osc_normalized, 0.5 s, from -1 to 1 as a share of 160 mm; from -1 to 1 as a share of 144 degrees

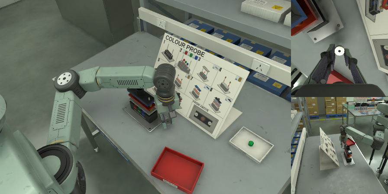R 667 10 63, 1 0 -100, 87 -49 1, 23. Base. Camera 267 -413 820, 41 56 -72, 73 -67 -11

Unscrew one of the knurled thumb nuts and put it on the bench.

[-0.181, -0.022, -0.240, 0.003, 0.001, 0.163, 0.71, 0.000, 0.000, 0.000]
